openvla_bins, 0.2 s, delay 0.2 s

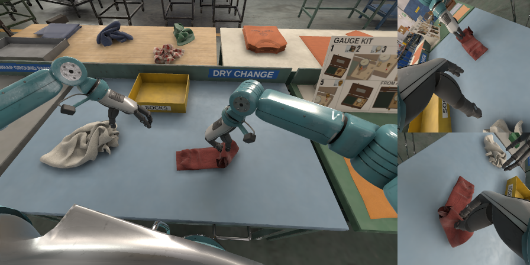R 82 55 562, 34 61 72, -92 7 38, 4, tips 16 31 126, 21 50 126, 4 51 126. L -234 -26 565, -8 61 79, -99 5 -14, 96, tips 15 12 123, 21 -106 124, 4 -106 125. Base. Head 15 53. Camera 1396, 0 -60 -80

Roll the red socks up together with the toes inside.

121 131 134 126 133 111 0 128 128 128 128 128 128 128 128 128 128 128 128 128 128 128 255 128 128 128 128 128 128 128 128 128 128 128 128 128 128
